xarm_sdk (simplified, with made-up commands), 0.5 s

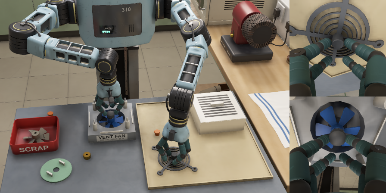R 425 -61 71, -8 0 -100, 7 -100 0, 24, tips 19 -20 131, 19 20 131, -19 10 128, -19 -12 129. L 661 132 33, 16 -12 -98, 57 82 0, 20, tips 19 18 131, 19 -18 130, -19 -18 130, -19 17 130. Base. Camera 1542 -82 977, -79 11 -61, 13 99 0
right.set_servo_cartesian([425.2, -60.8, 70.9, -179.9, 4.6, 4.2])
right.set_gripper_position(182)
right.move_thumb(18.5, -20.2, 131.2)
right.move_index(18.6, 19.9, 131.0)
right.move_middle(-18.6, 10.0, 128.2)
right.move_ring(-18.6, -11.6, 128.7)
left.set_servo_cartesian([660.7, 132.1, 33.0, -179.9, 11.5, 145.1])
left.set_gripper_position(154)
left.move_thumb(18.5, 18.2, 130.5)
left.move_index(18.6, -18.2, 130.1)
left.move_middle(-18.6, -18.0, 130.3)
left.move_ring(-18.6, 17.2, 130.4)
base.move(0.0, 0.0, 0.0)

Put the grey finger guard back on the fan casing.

right.set_servo_cartesian([436.4, -43.1, 70.8, -180.1, 4.8, -65.8])
right.set_gripper_position(68)
right.move_thumb(18.4, -13.9, 129.2)
right.move_index(18.6, 11.3, 128.3)
right.move_middle(-18.6, 11.3, 129.1)
right.move_ring(-18.6, -12.3, 128.9)
left.set_servo_cartesian([660.8, 132.4, 49.2, -179.9, 11.5, 145.0])
left.set_gripper_position(10)
left.move_thumb(18.5, 11.0, 129.1)
left.move_index(18.6, -10.0, 128.2)
left.move_middle(-18.6, -8.3, 128.3)
left.move_ring(-18.6, 8.0, 128.3)
base.move(-0.2, 0.1, 0.0)
